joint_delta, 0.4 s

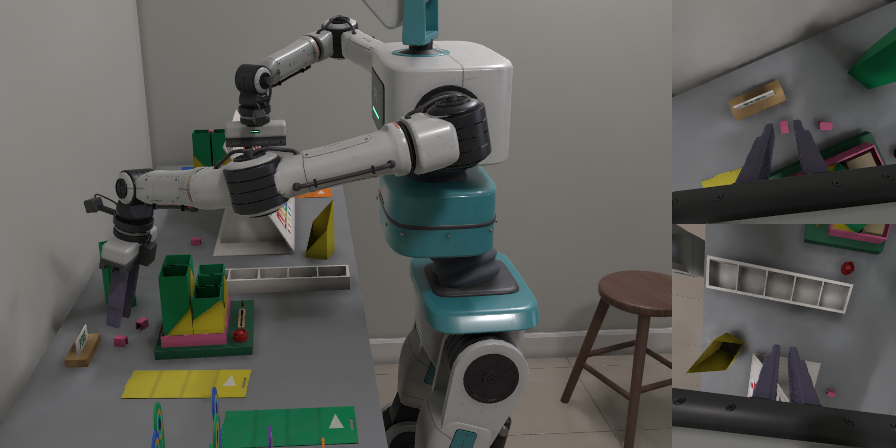R joints 116 66 -121 121 -85 79 -39, 379 -299 171, 0 0 -100, 100 2 0, 13. L joints 79 10 -94 56 -104 67 35, 629 52 62, 25 -7 -97, -26 -97 0, 30. Torso joints 387. Base. Camera 294 1431 719, -5 -94 -34, -100 6 -2

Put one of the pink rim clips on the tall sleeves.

R499496500498501501501500 L494500499496498493492500 B500500500
